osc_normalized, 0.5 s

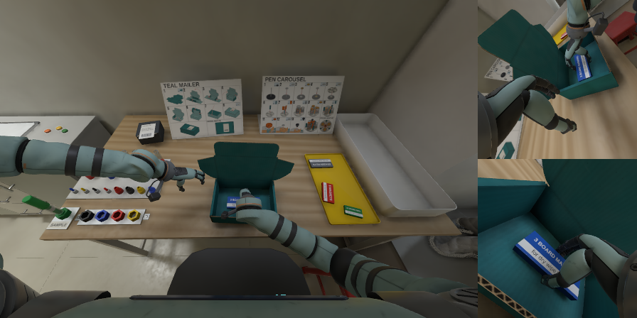R 361 -19 23, 0 0 -100, 100 -3 0, 50, tips 13 11 105, 17 74 107, 4 73 106. L 381 174 140, 3 0 -100, -46 89 -1, 60, tips 13 -3 105, 18 -75 105, 3 -76 106. Base. Head 0 49. Camera 90 1 665, 62 0 -78, 0 -100 0

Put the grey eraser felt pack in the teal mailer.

[-0.003, -0.210, 0.475, 0.000, 0.000, 0.000, -0.93, 0.002, -0.107, 0.001, 0.001, 0.077, -0.016, 0.000, 0.070, -0.006, 0.000, 0.003, -0.001, 0.000, 0.000, 0.000, -0.49, 0.000, 0.000, 0.000, 0.000, 0.000, 0.000, 0.000, 0.000, 0.000, 0.000, 0.000, 0.000, 0.000, 0.000]
